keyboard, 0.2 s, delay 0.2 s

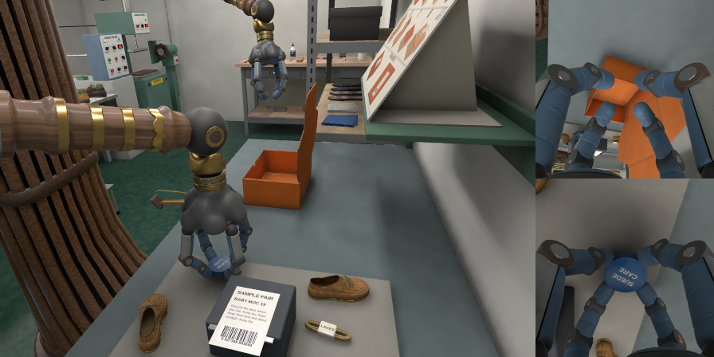R -115 454 541, 0 100 0, 76 0 65, 46, tips 0 -32 179, 33 0 179, 0 33 179, -32 0 179. L 1 251 1210, 6 95 -30, 57 21 79, 40, tips 0 30 179, 30 0 179, 0 -30 179, -30 0 179. Base. Camera 500, -2 44 90, 100 4 0

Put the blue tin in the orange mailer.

R> r23 s1 x15
